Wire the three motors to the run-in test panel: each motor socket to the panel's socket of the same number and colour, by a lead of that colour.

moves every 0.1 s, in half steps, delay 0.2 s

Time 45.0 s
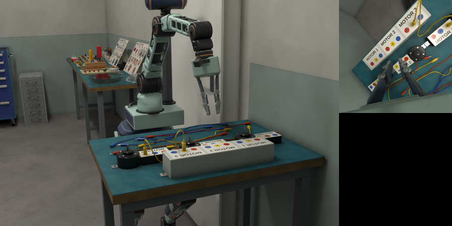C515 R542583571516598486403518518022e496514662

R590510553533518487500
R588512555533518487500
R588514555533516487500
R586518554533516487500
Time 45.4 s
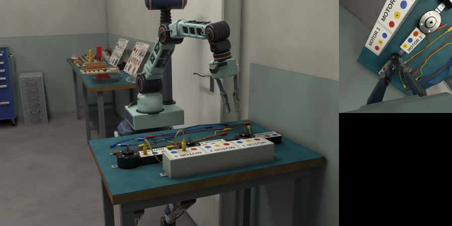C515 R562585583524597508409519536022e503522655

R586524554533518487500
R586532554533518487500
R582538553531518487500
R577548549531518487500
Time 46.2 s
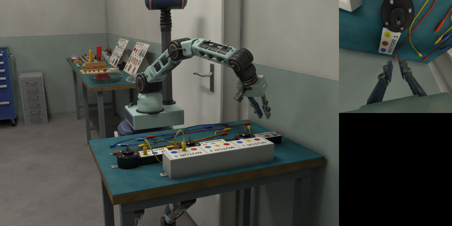C515 R596601605545578543425508565022e513538647

R519528514512508495500
R509514505505504497500
R502504501
hold
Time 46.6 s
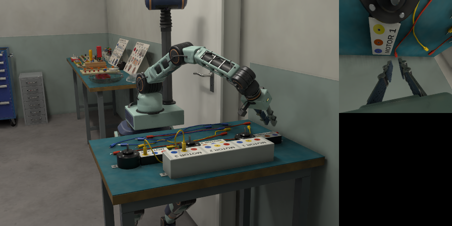C515 R601608609551571548429503570022e513541645

hold
R505510506503502499500
R512520514504502499500
R521534526507504498500
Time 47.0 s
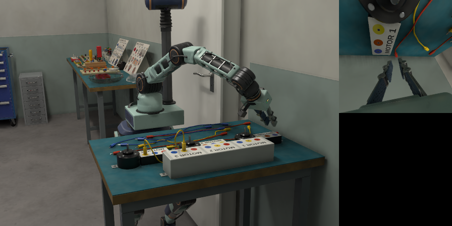C515 R602609610552571548430503571022e513541645

R527544534509506497500
R525548529509506497500
R519542520505504497500
R509526511
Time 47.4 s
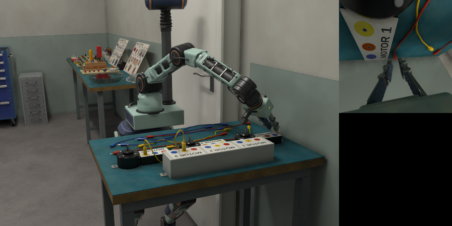C515 R607618616555566551432500574022e514543645

R505512506500502500500
R502506501
hold
hold
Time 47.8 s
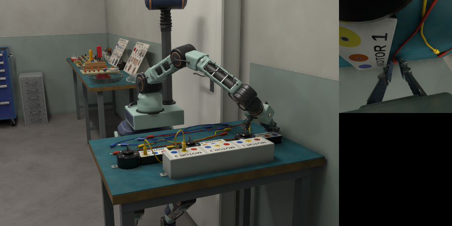C515 R608622617556566550433500575022e515543645

R500500500500500500478
hold
hold
hold
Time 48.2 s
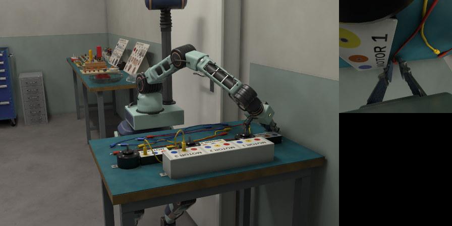C515 R608622617556566550433500575012e515543645

hold
hold
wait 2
R499484502496498501500
R496466505491494503500
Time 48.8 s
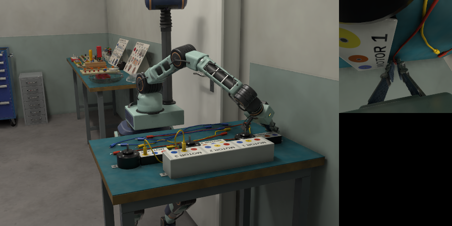C515 R608622617556566550433500575011e515543645

R491440516484490505500
R485424529477486507500
R476416543470484509500
R470422556465482510500
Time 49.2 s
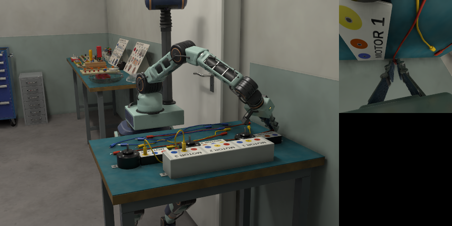C515 R607613620552571547430505571011e514533651

R463436566465480510500
R457448572468480509500
R454458580468480509500
R451466583467480511500
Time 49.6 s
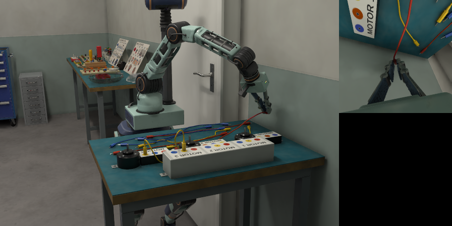C515 R600597632542585533420517558011e508512671

R449472585467482511500
R447478582467482511500
R448480566467480511500
R451482541467480511500
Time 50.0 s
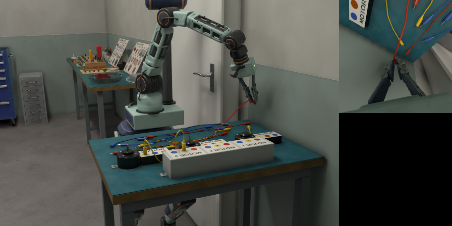C515 R589590650532593515412524541011e496499693

R466486496467482511500
R487492454467482511500
R507502425467482511500
R517506413468482509500
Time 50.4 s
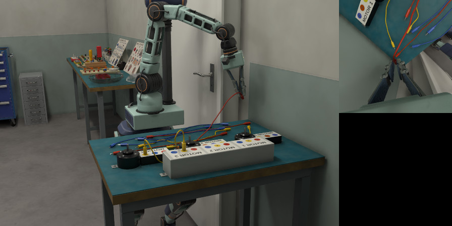C515 R580587655525597494406525522011e490496702

R522506408466482508500
R525508407466482508500
R525512407464482508500
R525514407464482508500
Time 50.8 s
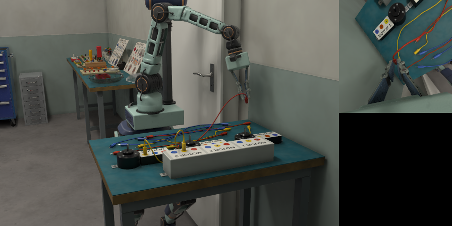C515 R583588636520595474402521502011e497498696

R524518409464482508500
R524524409464482508500
R523536413466480508500
R520544422467482506500
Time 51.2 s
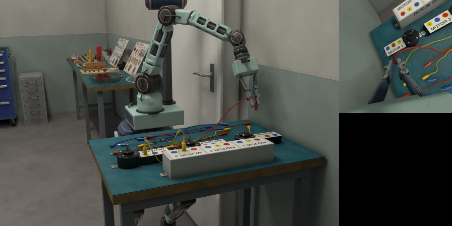C515 R588591619519588456402514486011e503501693

R515552438471484506500
R511554457477488506500
R506542475487494502500
R502528488494498500500
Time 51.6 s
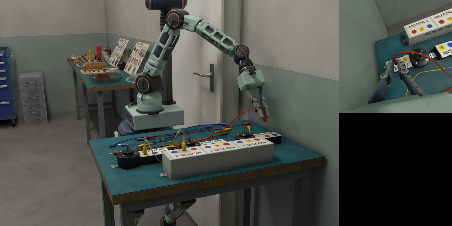C515 R593602601521575438405502470011e515507689

R499512497
hold
hold
hold
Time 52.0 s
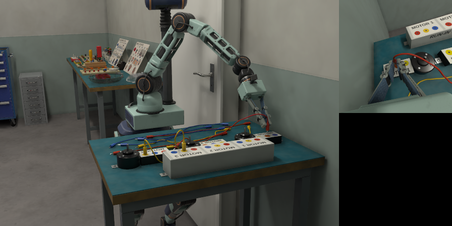C515 R593607598522572435405500468011e518509689

R500502500
R500506500
R500512500501498498500
R500514500
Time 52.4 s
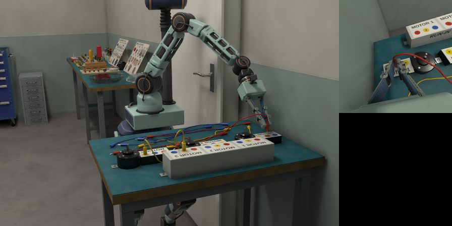C515 R593607598522573435405500468011e518509689

R499516502
R500516500
R500518500499500502500
R500522500
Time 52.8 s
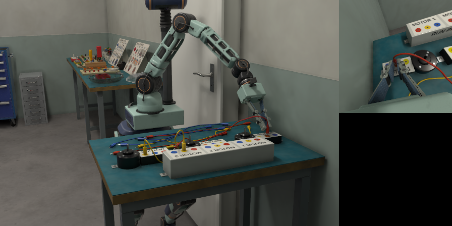C515 R593610598523572435405501468011e519510689

R499526502
R499530502501502503500
R499530502
R497528503505500504500
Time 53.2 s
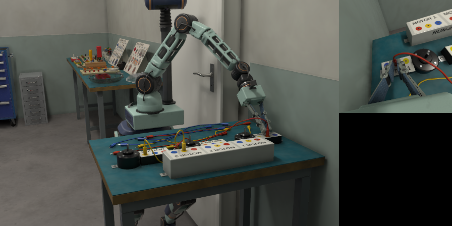C515 R593613598523571434405501468011e521511690

hold
R496530505
R499530504
R499526502
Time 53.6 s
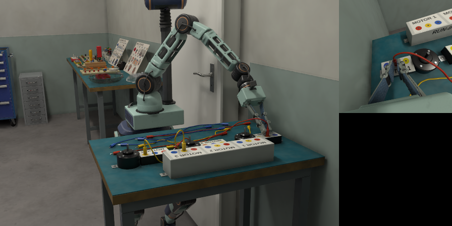C515 R593613598523571433405501468011e522511690

R497514501
R497502501
R497498501
hold
